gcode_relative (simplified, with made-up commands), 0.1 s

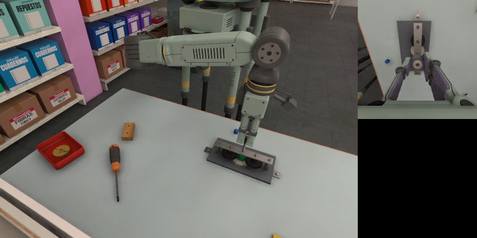R 540 351 118, 0 0 -100, 99 13 0, 29. Base. Camera 1002 440 520, -64 -45 -63, -57 82 0

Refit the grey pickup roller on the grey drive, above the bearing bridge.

G91 G1 X-0.3 Y0.0 Z-0.3 A0.0 B0.0 C0.0 S25.5
